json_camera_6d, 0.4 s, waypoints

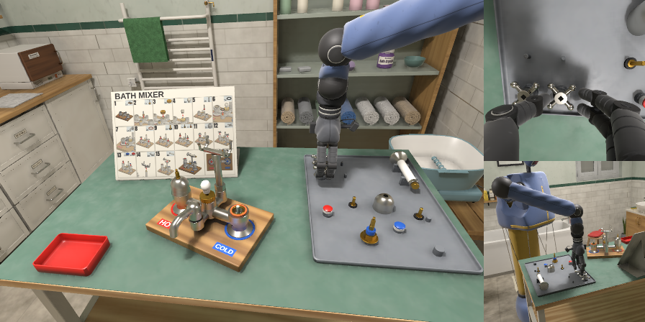R 254 19 880, 6 84 55, -14 55 -82, 48, tips 0 -36 177, 15 35 178, -15 35 178. Base. Camera 552, -6 -84 -54
{"arm": {"position": [0.254, 0.019, 0.880], "rotation": [0.988, 0.030, -0.149, -0.141, 0.549, -0.824], "gripper": 0.048, "thumb": [0.000, -0.036, 0.177], "index": [0.015, 0.035, 0.178], "middle": [-0.015, 0.035, 0.178]}, "base": [0.000, 0.000, 0.000]}

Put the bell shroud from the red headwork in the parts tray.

{"arm": {"position": [0.179, -0.072, 0.824], "rotation": [0.976, 0.067, -0.205, -0.208, 0.541, -0.815], "gripper": 0.048, "thumb": [0.000, -0.036, 0.177], "index": [0.015, 0.034, 0.178], "middle": [-0.015, 0.035, 0.178]}, "base": [0.000, 0.000, 0.000]}
